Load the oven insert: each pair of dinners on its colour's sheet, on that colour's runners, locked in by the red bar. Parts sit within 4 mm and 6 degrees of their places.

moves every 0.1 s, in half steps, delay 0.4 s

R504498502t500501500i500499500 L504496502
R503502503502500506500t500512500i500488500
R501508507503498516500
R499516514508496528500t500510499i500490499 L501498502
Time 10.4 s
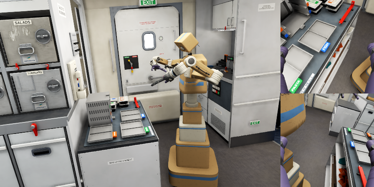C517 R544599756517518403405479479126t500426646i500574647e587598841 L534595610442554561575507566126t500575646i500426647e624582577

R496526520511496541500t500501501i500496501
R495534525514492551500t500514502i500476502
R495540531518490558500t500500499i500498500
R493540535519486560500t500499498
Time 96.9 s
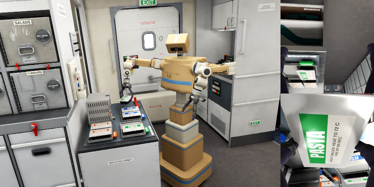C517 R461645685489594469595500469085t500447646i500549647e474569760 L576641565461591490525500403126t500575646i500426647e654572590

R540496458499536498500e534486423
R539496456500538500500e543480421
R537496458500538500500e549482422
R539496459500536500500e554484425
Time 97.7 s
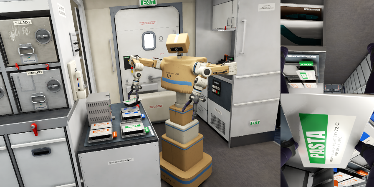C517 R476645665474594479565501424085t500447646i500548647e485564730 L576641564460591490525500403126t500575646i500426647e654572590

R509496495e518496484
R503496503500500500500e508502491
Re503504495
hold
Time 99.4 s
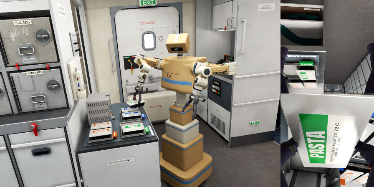C517 R484645656470594486542500409085t500447646i500549647e498561716 L576641564460591490525500403126t500575646i500426647e654572589

B531550475
B535555472
B536557470
B537558469
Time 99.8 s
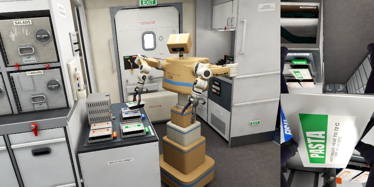C517 R483645647469594488538500407085t500447646i500549647e500561707 L571641551460591491521500402126t500575646i500426647e651572576

R501494507 B537559470
B536558471
B534554472
B531549474
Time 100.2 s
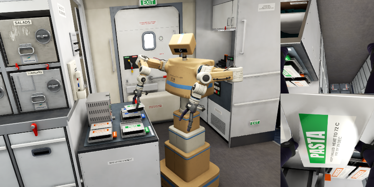C517 R481645629468594491530501405085t500447646i500549647e503561689 L560642526460591495513500401126t500575646i500426647e643572546

B527544477
B522536482
B517528486
B512519490
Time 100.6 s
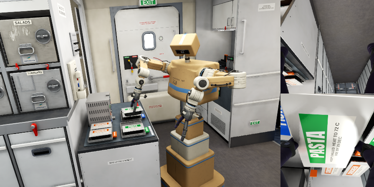C517 R477645611467594493522501402085t500447646i500549647e504561669 L548641502459591498504500400126t500575646i500426647e631572514

B506510495
hold
hold
hold
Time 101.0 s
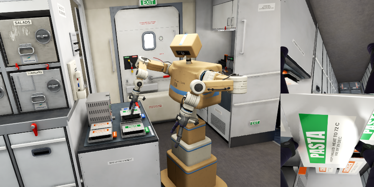C517 R474645601467594495517501401085t500447646i500549647e503561657 L539641488459591500499500400126t500575646i500426647e622572494

hold
R504518499
R507540499
R507558499
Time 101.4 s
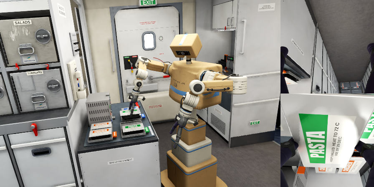C517 R474645600467594495516500401085t500447646i500549647e503561654 L538641488459591500499500400126t500575646i500426647e621572491

R507562499
R506554500
R506542500
R503528503
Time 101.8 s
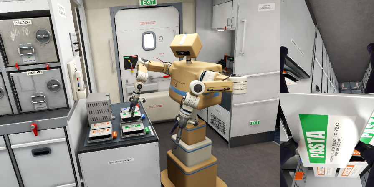C517 R474651599467594495516501401085t500447646i500549647e503563653 L538641487459591501499500400126t500575646i500426647e621572491

R503518503t500510500i500486499
R503508503t500503500i500495500
Rt500499500i500501500
Rt500497500i500503500
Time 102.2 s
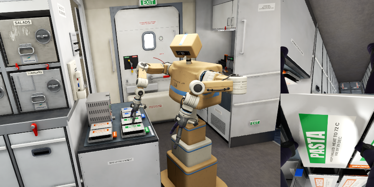C517 R475662599467594495516501401085t500447646i500549647e502572651 L538641487459591500499500400126t500575646i500426647e621572491

Ri500503500
hold
hold
hold
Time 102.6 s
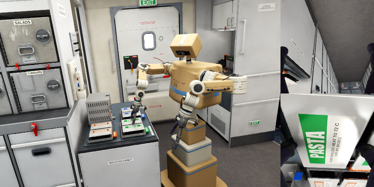C517 R475664599467594495516500401088t500445646i500550647e502573650 L538641487459591500499500400126t500575646i500426647e621572491

Rt500501500i500503500
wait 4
Ri500503500
hold
R501498502
hold
hold
R501470502
R500440503
R502418509500492500500i500500499e503446516
R503416516498482501500i500499500e499438530
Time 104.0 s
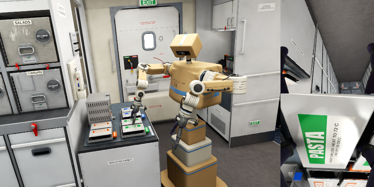C517 R475664599467594495516500401091t500444646i500552647e502574650 L538641487459591500499500400126t500575646i500426647e621572491

R504434523498472501500t500501500
R504462526498466501500
R503482529498462501500t500501500
R503488529497462503500t500501500
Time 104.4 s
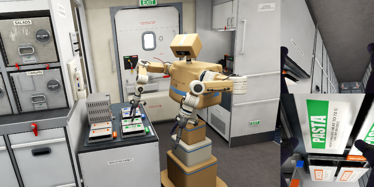C517 R475652599467594493520500402092t500445646i500553647e502567652 L538641487459591501499500400126t500575646i500426647e621572491

R503494529497462503500
R504498526498462501500
R504498526498462501500
R502498527497462503500 L501496507500502500500t500495500i500506500
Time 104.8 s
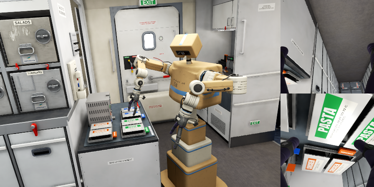C517 R476645604468593484544499410091t500446646i500553647e499559663 L538641487459591501499500400126t500575646i500426647e621572491

R503498529497462503500 L491498529499510498500t500488500i500512500
R503500529498462501500 L479500555497520497500t500488500i500512500
R502500527498462501500e495502546 L470502578497530497500t500490500i500511500
R501502528498462501500e495504546 L465502591499536496500t500493500i500510500
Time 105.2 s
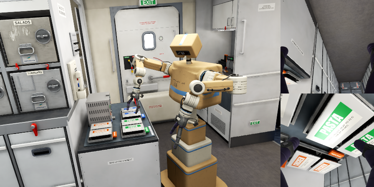C517 R476645608472593474567499426090t500446646i500553647e496558675 L538641487459591501499500400126t500574646i500426647e621572491

R502502527497462503500e495510544 L463504595499538496500t500495500i500504500
R502502527496460501500e496510545 L463502598499540496500t500495500i500504500
R503504529497460500500e498512541 L463504598498540494500t500497501i500513500
R503506529498462501500 L461504599498538494500t500501500i500502500
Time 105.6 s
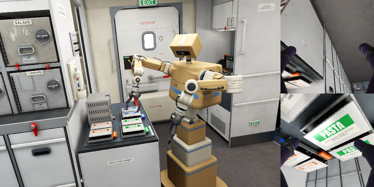C517 R477645614479592466585499447090t500446646i500553647e494558686 L534642499461592506483499402102t500560646i500441647e616571491

R502508527498462501500 L461506596499538496500t500499500i500505500
R502510524496462501500 L461508596499538496500t500499499i500495500
R502512524496460501500 L463512598499540496500e414492544
R504516526497462500500 L464516596499538496500e415494552
